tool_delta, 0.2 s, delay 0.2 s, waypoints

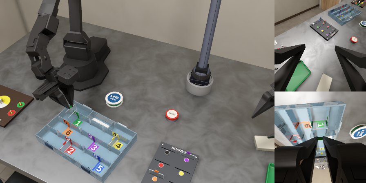R -227 637 590, 33 92 -21, 55 -1 84, 11. L 319 554 436, -73 64 -23, -30 0 95, 66. Camera 728, -1 70 71, 100 1 0

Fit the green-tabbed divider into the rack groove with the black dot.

R497500498501501502496 L500500500499500502500
